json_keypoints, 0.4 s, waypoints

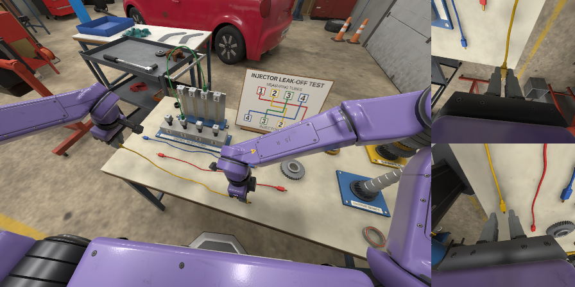R 306 -73 66, -6 -26 -96, 97 -23 0, 26. L 418 406 156, 6 33 -94, -98 19 0, 14. Base. Camera 124 8 585, 61 6 -79, 10 -99 0
{"right": {"points": [314.0, -42.0, 181.7, 284.2, -67.8, 66.0, 328.7, -78.6, 66.0]}, "left": {"points": [411.3, 366.2, 269.1, 401.8, 408.9, 156.1, 435.0, 402.5, 155.9]}, "base": [0.0, 0.0, 0.000]}

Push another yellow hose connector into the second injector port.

{"right": {"points": [313.3, -45.9, 133.7, 283.4, -71.6, 18.1, 327.9, -82.7, 18.1]}, "left": {"points": [411.4, 366.5, 269.0, 408.7, 407.8, 155.9, 428.3, 404.0, 155.8]}, "base": [-0.1, 0.0, 0.000]}
